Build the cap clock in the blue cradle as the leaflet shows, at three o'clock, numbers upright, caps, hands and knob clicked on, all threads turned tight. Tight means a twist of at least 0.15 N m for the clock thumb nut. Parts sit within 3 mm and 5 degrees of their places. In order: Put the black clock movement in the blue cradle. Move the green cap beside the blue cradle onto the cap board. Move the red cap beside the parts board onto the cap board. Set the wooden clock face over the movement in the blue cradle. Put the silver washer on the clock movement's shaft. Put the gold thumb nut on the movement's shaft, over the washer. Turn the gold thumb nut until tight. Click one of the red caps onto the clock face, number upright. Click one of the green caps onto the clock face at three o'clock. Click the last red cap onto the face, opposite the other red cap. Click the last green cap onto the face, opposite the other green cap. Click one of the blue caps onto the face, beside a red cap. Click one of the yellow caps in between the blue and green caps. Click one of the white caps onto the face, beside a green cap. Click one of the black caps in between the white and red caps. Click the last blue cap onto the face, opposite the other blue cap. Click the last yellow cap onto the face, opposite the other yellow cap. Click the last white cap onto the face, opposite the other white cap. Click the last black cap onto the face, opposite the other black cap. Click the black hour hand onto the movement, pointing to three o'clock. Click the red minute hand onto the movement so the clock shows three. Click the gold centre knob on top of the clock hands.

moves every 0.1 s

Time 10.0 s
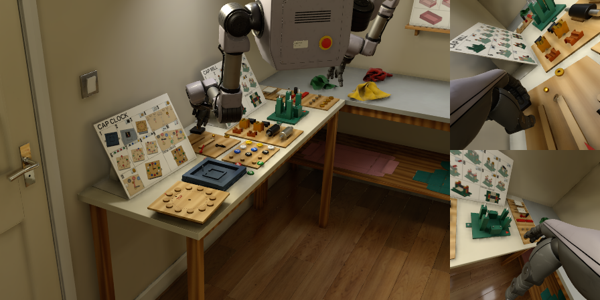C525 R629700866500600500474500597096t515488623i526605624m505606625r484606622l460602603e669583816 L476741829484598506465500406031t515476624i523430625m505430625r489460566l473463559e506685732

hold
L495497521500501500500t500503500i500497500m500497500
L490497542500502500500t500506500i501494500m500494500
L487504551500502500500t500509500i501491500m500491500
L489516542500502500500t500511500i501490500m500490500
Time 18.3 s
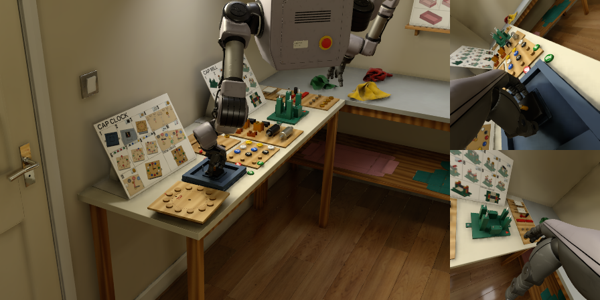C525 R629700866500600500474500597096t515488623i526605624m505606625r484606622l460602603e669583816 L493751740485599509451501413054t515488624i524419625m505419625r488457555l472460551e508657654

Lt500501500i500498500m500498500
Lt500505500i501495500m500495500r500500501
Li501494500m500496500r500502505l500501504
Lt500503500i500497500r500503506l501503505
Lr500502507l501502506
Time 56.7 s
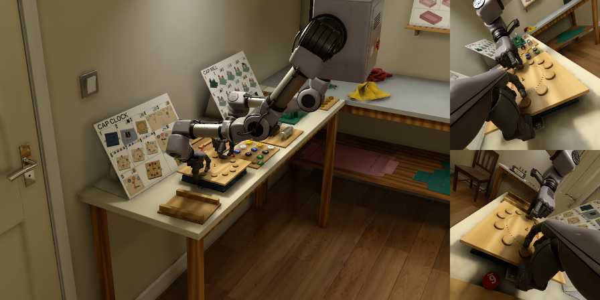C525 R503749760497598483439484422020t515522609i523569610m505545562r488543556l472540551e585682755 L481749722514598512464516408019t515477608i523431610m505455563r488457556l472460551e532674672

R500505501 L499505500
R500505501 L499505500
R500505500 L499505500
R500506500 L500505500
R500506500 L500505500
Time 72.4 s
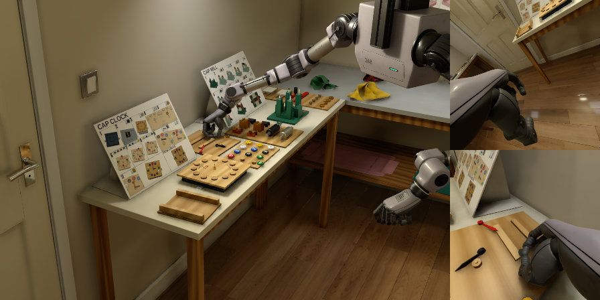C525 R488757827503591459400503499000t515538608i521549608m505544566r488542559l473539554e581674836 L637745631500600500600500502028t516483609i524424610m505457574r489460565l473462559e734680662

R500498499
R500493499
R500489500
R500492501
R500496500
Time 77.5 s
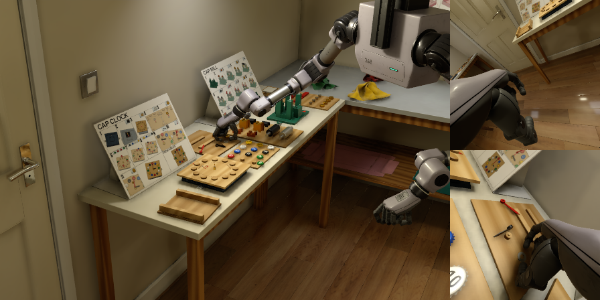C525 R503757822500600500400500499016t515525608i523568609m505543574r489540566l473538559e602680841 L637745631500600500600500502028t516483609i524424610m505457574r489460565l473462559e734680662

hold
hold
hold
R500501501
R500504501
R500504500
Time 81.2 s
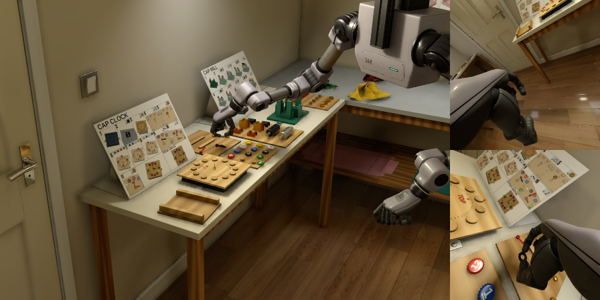C525 R499741797500600500400500499007t515529609i522558610m505544565r488542557l473538553e599688831 L637745632500600500600500502028t516483609i524424610m505457574r489460565l473462559e734680662

R491492437
R491495438
R491497438
R491500438
R491503436
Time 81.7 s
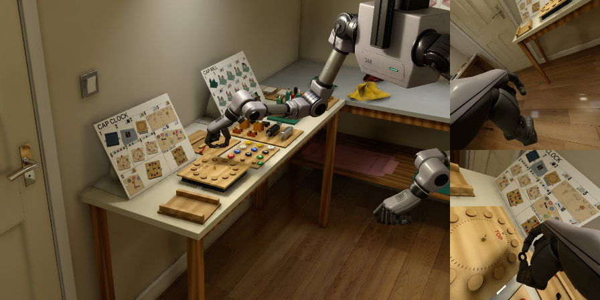C525 R494738763500600500400500499007t515529609i522558610m505544565r488542557l472539552e594701793 L637745632500600499600500502028t516483609i524424610m505457574r489460565l473462559e734681662

R492509438
R493513446500500500500
R496512468
R499508491
R500504501
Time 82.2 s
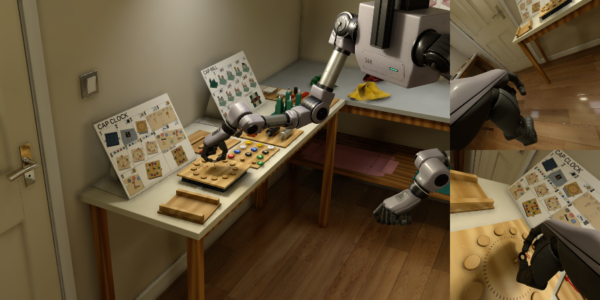C525 R492743741500600500400500499007t515529609i522558610m505544565r488542557l472539552e592699771 L637745631500600500600500502028t516483609i524424610m505457574r489460565l473462559e734680662

R500502501
hold
hold
hold
R500502500
R500503500
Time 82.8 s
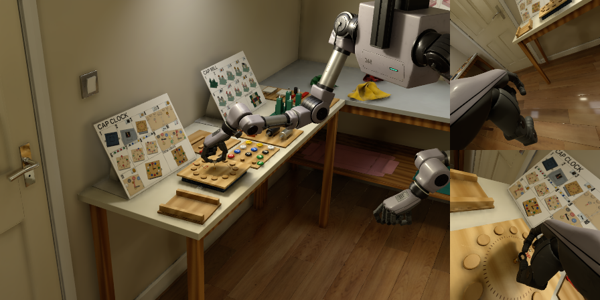C525 R491744742500600500400500499007t515529609i522558610m505544565r488542557l472539552e592700771 L637745631500600500600500502028t516483609i524424610m505457574r489460565l473462559e734680662

R500505500
R500506500
R500506500
R501505500
R501506500
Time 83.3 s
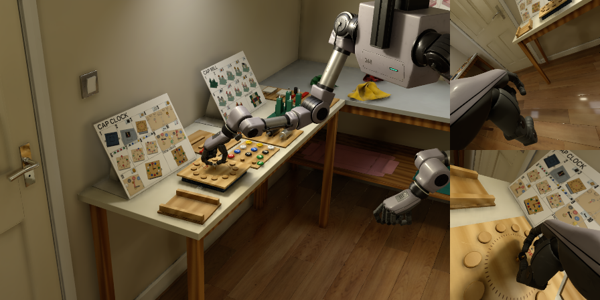C525 R492747742500600500400500499007t515529609i522558610m505544565r488542557l472539552e592700771 L637745631500600500600500502028t516483609i524424610m505457574r489460565l473462559e734680662

R500506500
R500506500
R500505500
R500506500
R500506500
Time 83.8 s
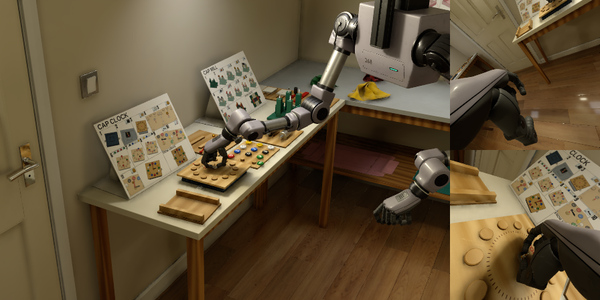C525 R492750742500600500400500499007t515529609i522558610m505544565r488542557l472539552e592700771 L637745631500600500600500502028t516483609i524424610m505457574r489460565l473462559e734680662

R500506500
R500505500
R500505500
R500500500
hold
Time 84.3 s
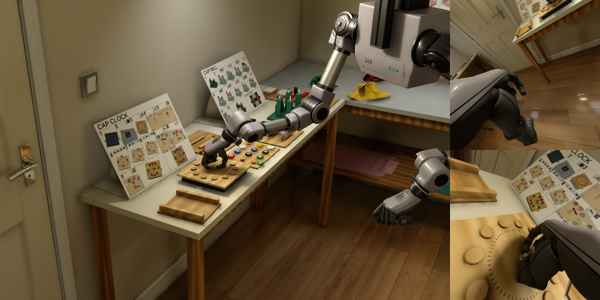C525 R492751742500600500400500499007t515529609i522558610m505544565r488542557l472539552e592700771 L637745631500600500600500502028t516483609i524424610m505457574r489460565l473462559e734680662

hold
hold
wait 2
Ri500497499 L487481490
Rt500502499i500499499 L473462481
Rt500499500i500500499 L465454474
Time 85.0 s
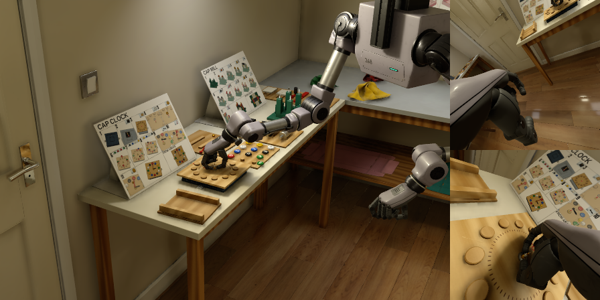C525 R492751742500600500400500499007t515530609i522558610m505544565r488542557l472539552e592700771 L632738628500600500600500502028t516483609i524424610m505457574r489460566l473462559e732679655

Ri500501500 L465456474
Rt500498500 L465460473
R500497500t500498500i500502500 L465463474
R501481501t500496500i500503500 L471474486
R504463502t500495500i501507500m500499504r500499503l500499503 L479484499
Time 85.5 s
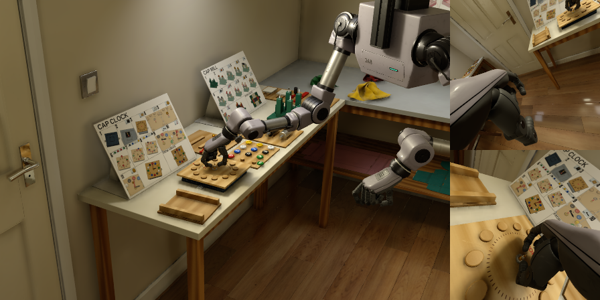C525 R492748741500600500400500499010t515527608i522560609m505544565r488542557l472539552e592700771 L614718615500600500600500501028t516483609i524424610m505457574r489460565l473462559e714683641

R512450507t500498500m500500506r500499505l500499504 L489494505
R521447511t500501500m500499507r500498506l500499505 L497498502
R532451515m500500505r500499505l500499504
R541457520m500500503l500499503
R548466524m500500502r500500502
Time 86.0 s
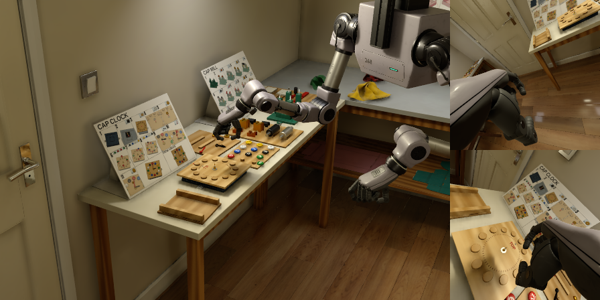C525 R507721749499600500400499499014t515526608i523566610m505543573r489540565l473537559e600703777 L612716616500600500600500501028t516483609i524424610m505457574r489460566l473462559e710687643

R553474526l500500501
R555482527m500500501
R557489528500499499500
R556499527
R552507525
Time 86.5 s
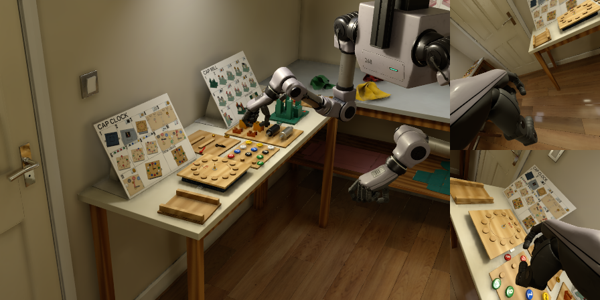C525 R536715764499600500400499498013t515526608i523566610m505543574r489540566l473538559e623705791 L612716616500600500600500501028t516483609i524424610m505457574r489460565l473462559e710687643

R533507516
R512503506
hold
hold
R479508510500501499500t500498500i500502500
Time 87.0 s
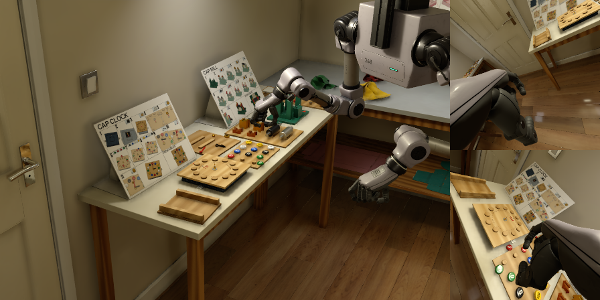C525 R541717766500600500400500498013t515526608i523566610m505543574r489540566l473538559e633704796 L612716616500600500600500501028t516483609i524424610m505457574r489460566l473462559e710687643

R457515520500502500500
R449515535500503500500t500497500i500503500
R458515543500504500500
R465516550500504500500
R467516552500503501500t500499500i500501500 L500500500
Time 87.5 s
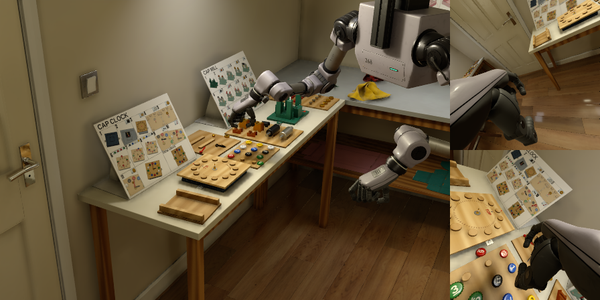C525 R518725787501600500400501504018t515523608i523570610m505543574r489540566l473538559e609689833 L612716616500600500600500501028t516483609i524424610m505457574r489460565l473462559e710687643

R469516553500503501500
R472518555
R475520555499502500500
R478522555
R482527555
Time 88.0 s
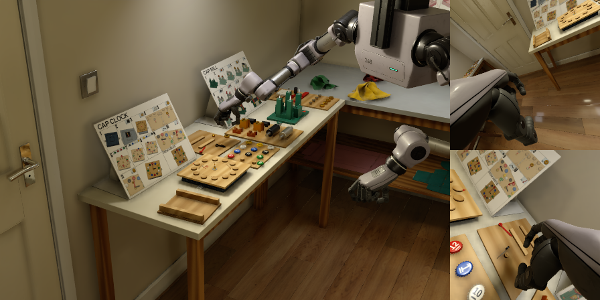C525 R504736816501600500400501507019t515523608i523570610m505543574r489540566l473538559e597664853 L611716616500600500600500501028t516483609i524424610m505457574r489460565l473462559e709687643

R488531554
R499538548
R508541539
R509531522
R504516507
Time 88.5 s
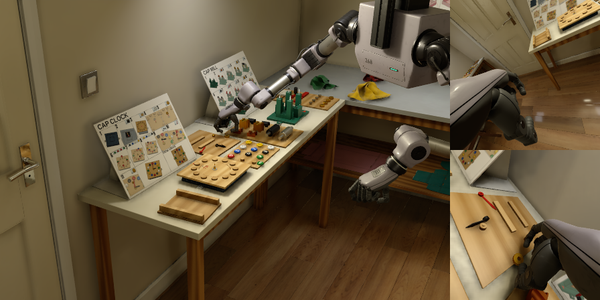C525 R504753835501600499400501507019t515523608i523570610m505543574r489540566l473538559e600669851 L612716616500600500600500502028t516483609i524424610m505457574r489460565l473462559e709687643

R500505501
hold
hold
hold
R500504499
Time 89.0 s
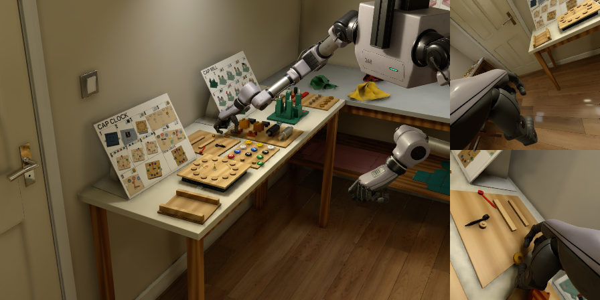C525 R504754835501600500400501507019t515523608i523570610m505543574r489540566l473538559e601670850 L612716616500600500600500502028t516483609i524424610m505457574r489460565l473462559e709687643

R500508499
R500510499
R500510500t500502500i500498500
Rt500505500i499495500
R500502500501500501500
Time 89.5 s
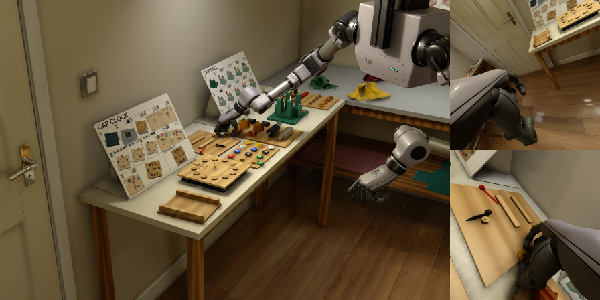C525 R504758835500600500400500507014t515526608i523567610m505543574r489540566l473538559e601675847 L612716616500600500600500502028t516483609i524424610m505457574r489460565l473462559e709687643

Ri499495500
Ri499495500
Rt500496500i499495500
Rt500498500i500499499
R500500500t501503499i500497498m500500499r500500499l500500499
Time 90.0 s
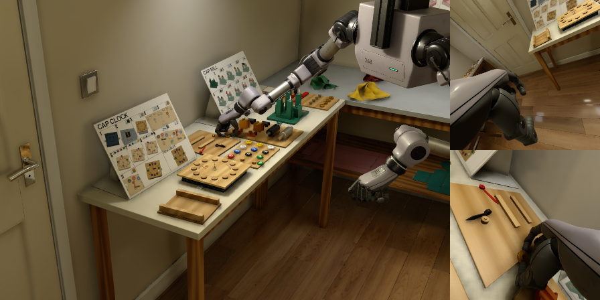C525 R504758835500600501400500507013t515525608i522562610m505543574r489540566l473538559e602675846 L612716616500600500600500502028t516483609i524424610m505457574r489460566l473462559e709687643

Rt501507498i500495497m500500497r500500497l500500497
Rt501509497i499492496
Rm500500497r500500497
Rt501508498i499492497m500500497r500500497l500500498
Rm500500497l500500498
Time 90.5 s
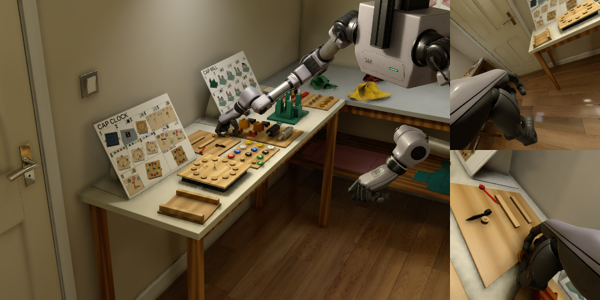C525 R504758835500600501400500507009t515528608i522561609m505544570r489540562l473538556e602675846 L612716616500600500600500502028t516483609i524424610m505457574r489460565l473462559e709687643

Rm500500497r500500497l500500498
Rm500500497r500501497l500501498
hold
Rm500500497r500501498l500501498
hold
hold
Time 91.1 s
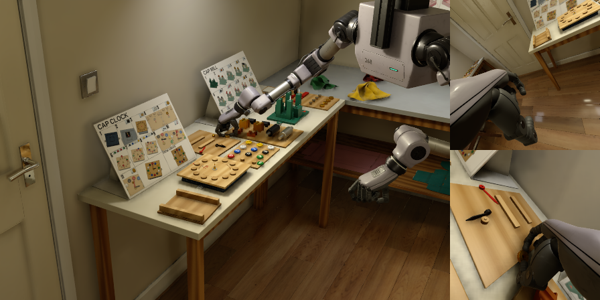C525 R504758835500600501400500507009t515528608i522560609m505544564r488541557l473539552e602675847 L612716616500600500600500502028t516483609i524424610m505457574r489460565l473462559e709687643

R500500500m500501498r500501499l500501499
R500497499
R499483494500498500500
R497468485500495500500
R494465469500488500500
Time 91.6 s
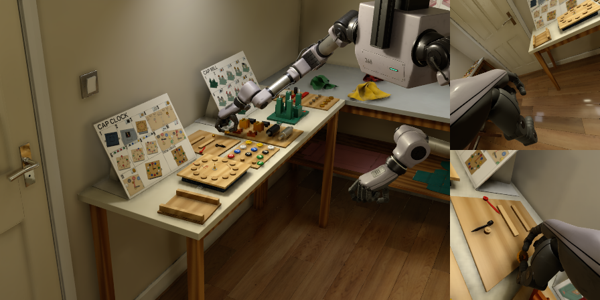C525 R503749831500600501400500502010t515528609i522560609m505545563r488542556l472540551e601669851 L612716616500600500600500501028t516483609i524424610m505457574r489460566l473462559e709687643

R493470452499482500500
R493478442499479499500
R491483438500477499500
R491488438500477500500
R491491436499477500500
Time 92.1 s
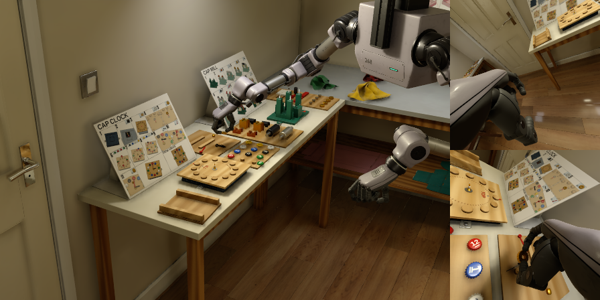C525 R499739800500600500407500463010t515528609i522560609m505545563r488542556l472540551e596674845 L612716616500600500600500502028t516483609i524424610m505457574r489460565l473462559e709687643

R491493436500476500500
R490495436500476500500
R491497437500476500500
R491499437500476500500
R491500437500477500500
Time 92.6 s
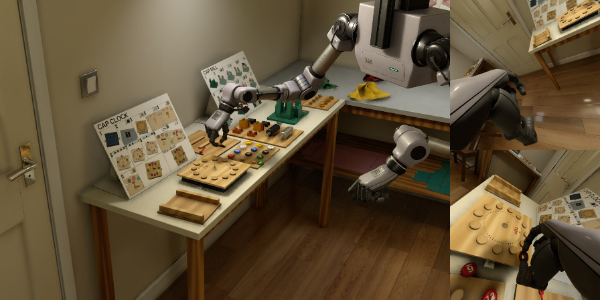C525 R495737766500600500432500427010t515528609i522560609m505545563r488542556l472540551e587691816 L612716616500600499600500502028t516483609i524424610m505457574r489460566l473462559e709687643

R491503437500477500500
R491509440500478500500
R492514445500479500500
R495513465500487500500
R499508489
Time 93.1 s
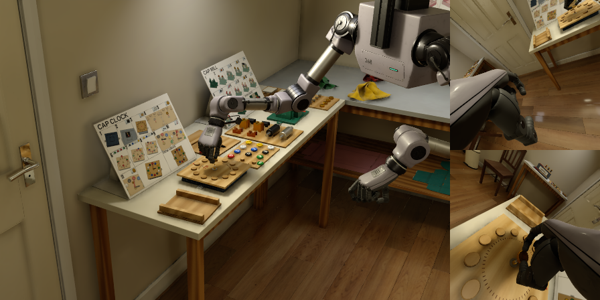C525 R491742740500600500459500409010t515528609i522560609m505545563r488542556l472540551e576693786 L611716616500600499600500502028t516483609i524424610m505457574r489460566l473462559e709687643

R500504502500500500500
R500501502
hold
hold
R501501501
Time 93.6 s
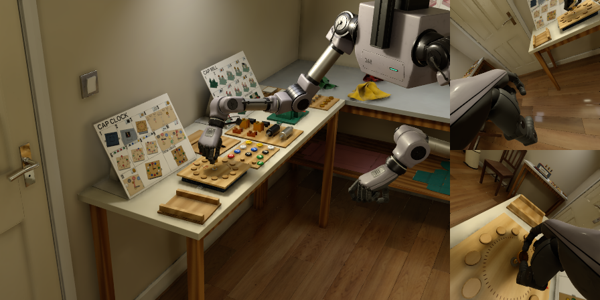C525 R491743740500600500459500409010t515528609i522560609m505545563r488542556l472540551e576693786 L612716616500600500600500502028t516483609i524424610m505457574r489460565l473462559e709687643

R501502501502500500500
R501503500504500501500
R500504500
R500505500
R500506501
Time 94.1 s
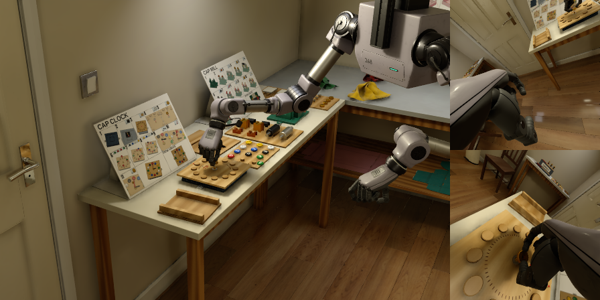C525 R491745741499600504459503409010t515528609i522560609m505545563r488542556l472540551e577693785 L612716616500600500600500502028t516483609i524424610m505457574r489460565l473462559e709687643

R500506500
R500506500
R500505500
R500505500
R500506500
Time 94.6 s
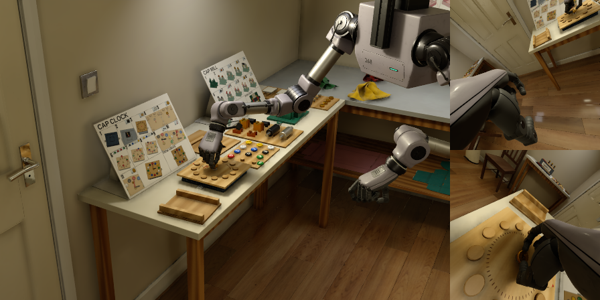C525 R491748741499600504458503409010t515528609i522560609m505545563r488542556l472540551e577693784 L612716616500600500600500502028t516483609i524424610m505457574r489460565l473462559e709687643

R500506500t502509496r500501499l500501499
R500506500
R501506500
R501504500
R501500500
hold
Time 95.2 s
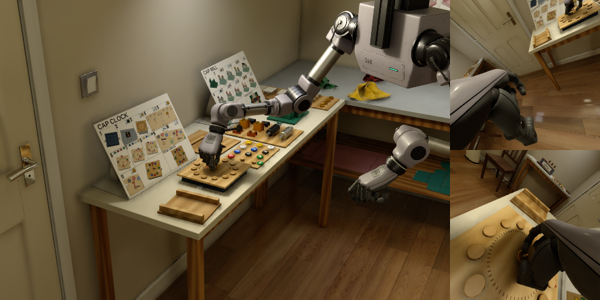C525 R491750741499600504459503409009t515528608i522561610m505545563r488543555l472541550e577693784 L611716616500600500600500502028t516483609i524424610m505457574r489460565l473462559e709687643

R500500500
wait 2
Rt502508498i499492495
R500500501500513500500
R500500502500536500500t502507498
R502501502499553500500
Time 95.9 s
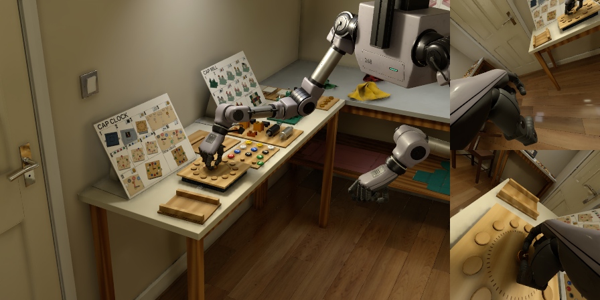C525 R491750741501600504438504421009t515528608i522561610m505545563r488543555l472541550e581696783 L611716616500600500600500502028t516483609i524424610m505457574r489460565l473462559e709687643

R502501502499559501500t502506498i499493496
R502501502500559501500
R502501501500560501500
R503501501500560501500
R503501500501560502500
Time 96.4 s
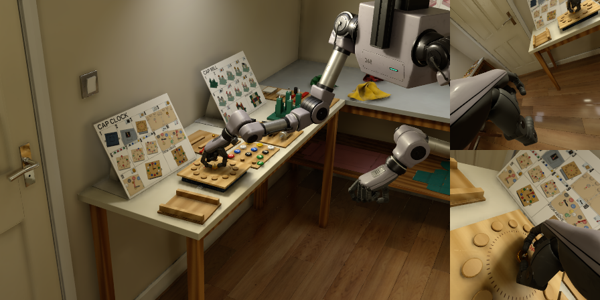C525 R492750742503600500402503517009t515528608i522561610m505545563r488543555l472541550e591699768 L612716616500600500600500502028t516483609i524424610m505457574r489460566l473462559e709687643

R503501499501561502500
R503501499501560501500
R502500499501554500500t501503499i499496498
R502500499502547500500t500500501i500499500
R502501499502541500500t500499500i500501500
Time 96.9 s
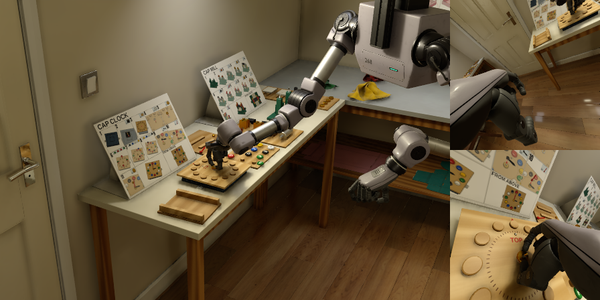C525 R493750742500600499470501595010t514528608i522561610m505545563r488543555l472541550e576685751 L612716616500600500600500502028t516483609i524424610m505457574r489460565l473462559e709687643

R501500499501526500500
R500500500501495500500t501498500i500501500
R502501502500472499500i500502500
R502501502500460499500t500496500i500506500m500499503r500499503l500499502
R498500501500451500500t500497500i501506500
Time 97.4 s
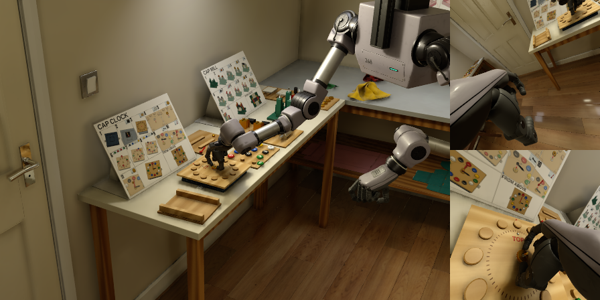C525 R493750742501600500450501587014t515525608i522564610m505544563r488543556l472540551e579688752 L612716616500600500600500501028t516483609i524424610m505457574r489460566l473462559e709687643

R497500501500446501500t500499501m500499504r500499503l500499503
R498500501500443501500i500501500m500500505r500499505l500499504
R498499501500442501500m500500506r500499505l500498505
R498499500499443501500m500500506r500499505l500499504
R498499499499443500500r500499504l500499503
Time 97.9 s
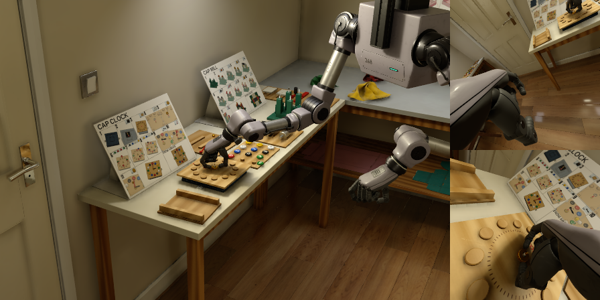C525 R492750742501600501400501492016t515524609i523568610m505543572r489541564l473538557e592700770 L612716616500600500600500501028t516483609i524424610m505457574r489460566l473462559e709687643

R498499499499443500500m500500502l500500502
R497499498499443500500t501503500i500497500m500500501
R498499498499444500500t500505500i499495500r500500501l500500501
R498498498498442500500i499495500
R499498498498442499500i500495500
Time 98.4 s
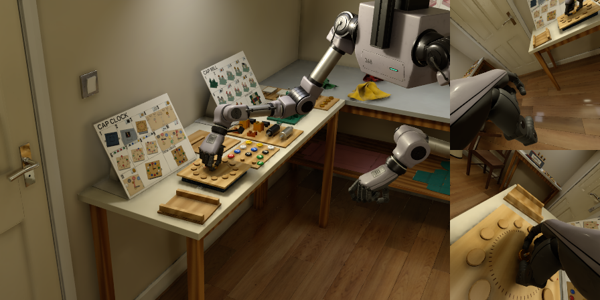C525 R492750741499600502457501410011t515528609i522564610m505543574r489540566l473538559e580695785 L612716616500600500600500502028t516483609i524424610m505457574r489460565l473462559e709687643

R499498498499447499500t500498499i500499499
R500498498499455499500t501500499i500497498r500500499
R501499499499461499500t501503498i500495497m500500497r500500497l500500498
R501499499499473499500t501505498i500494497
R500498499500499499500m500500497r500500497l500500497
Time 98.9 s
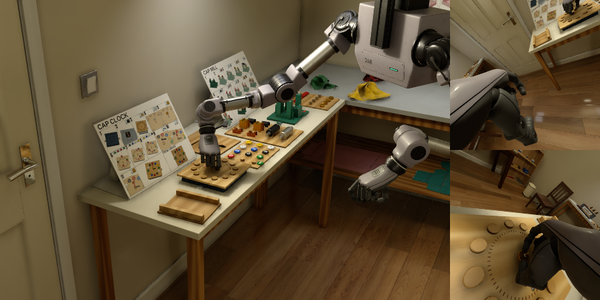C525 R491750740499600500522500402009t516528608i522562609m505543571r489540563l473538558e559679776 L611716616500600500600500502028t516483609i524424610m505457574r489460566l473462559e709687643

R500500501500523499500t500506499i500494498m500500497r500500497
R501501502500535499500t500504499i500495499m500500497l500500498
R500501502500545499500t501505499m500500497r500500497l500500498
R501501502500553500500t502506498i500494498m500500497l500500498
R501502502499556501500m500500497r500501497l500501498
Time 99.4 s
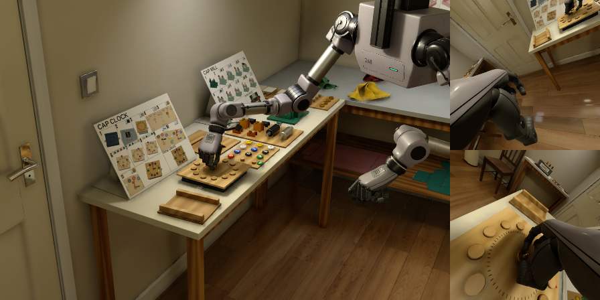C525 R491749741501600501458501409009t515528608i522561609m505543567r489540560l473538555e576693785 L611716616500600500600500502028t516483609i524424610m505457574r489460565l473462559e709687643

R502502502499558501500m500500497r500501497l500501498
R502502502500557500500m500500497l500501498
R502502501500558500500m500501498r500501498l500501498
R503502501501557501500
R503502501501558501500
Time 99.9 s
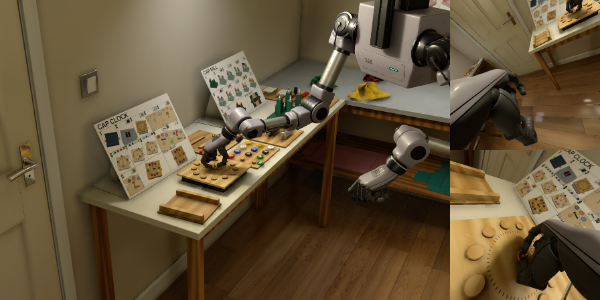C525 R492749742500600499400501502009t515528608i522562609m505544563r488542556l472539552e592700773 L611716616500600500600500502028t516483609i524424610m505457574r489460565l473462559e709687643

R503502500501557500500
R503502500501558500500
R502502499501558500500
R502502499501556500500t501505498i500495498r500501500l500501499
R502501498501550500500t501502500i500499500l500501500
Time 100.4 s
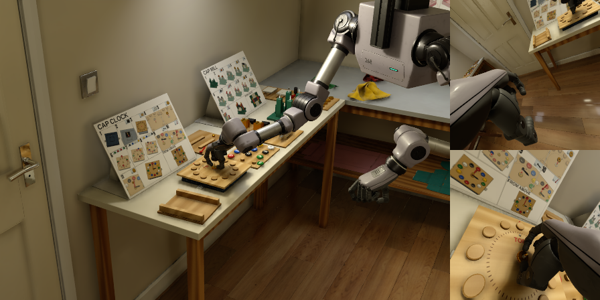C525 R493750742500600499443501582010t514528608i522561609m505544563r488542556l472540551e582690754 L612716616500600500600500502028t516483609i524424610m505457574r489460566l473462559e709687643

R502501498501543499500t501500500i500501500r500499500l500499500
R502501499501534499500t501499500r500499500l500499501
R501501500501507499500i500501500
R500501501500479499500t500498500i500502500
R502501502500464500500t500497500i500505500m500499503r500499503l500499502
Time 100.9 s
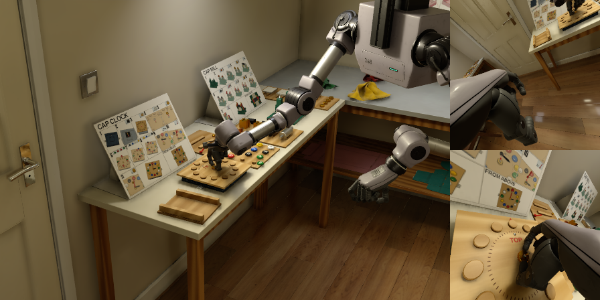C525 R493750742501600500463501593012t515526608i522563609m505544563r488542556l472539552e574682749 L612716616500600500600500501028t516483609i524424610m505457574r489460565l473462559e709687643

R500500501500454500500t500497500i500505500m500499505r500499504l500499503
R498500500500447500500t500499501m500500506r500499505l500499504
R498500501500444501500m500500506r500499506l500499505
R498499501500443501500m500500505r500499505
R497499500499442501500m500500504r500500504l500500503
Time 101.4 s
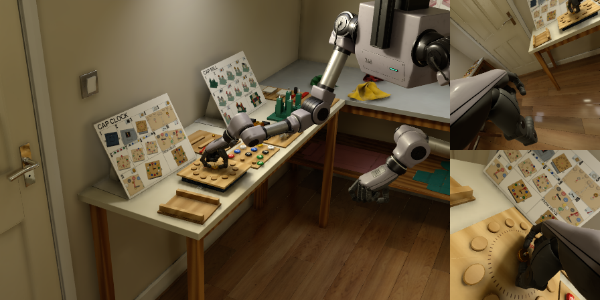C525 R493750742501600501402501521016t515525609i523568609m505543572r489540564l473538558e591698765 L612716616500600500600500501028t516483609i524424610m505457574r489460565l473462559e709687643

R497499500499443501500
R497499499499444500500l500500501
R498499498499443500500m500500501r500500501
R498499498498442500500
R498499498498442499500
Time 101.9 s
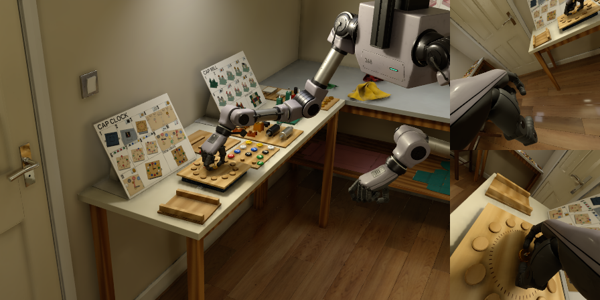C525 R492750741500600502425501433016t515525609i523568609m505543574r489540566l473538559e585698783 L612716616500600500600500501028t516483609i524424610m505457574r489460566l473462559e709687643

R498498498499443499500
R499497497499444500500t501502500i500499501
R500498498498451499500t501505500i500496501
R500499499499460498500
R500499499499465499500i500495500
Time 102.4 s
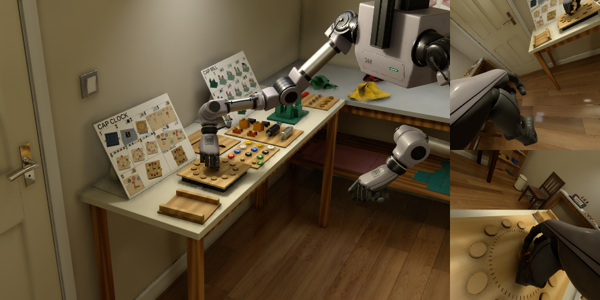C525 R492750741499600501515501401011t516528609i522565610m505543574r489540566l473538559e563683779 L612716616500600500600500502028t516483609i524424610m505457574r489460565l473462559e709687643

R501498498499476499500t500500499i500499499
R501498498500490499500i500497498
R501499499t500503498i500496498m500500497r500500497l500500498
Rt500505497i499494497
Rt500504498i500496498m500500497r500500497l500500497
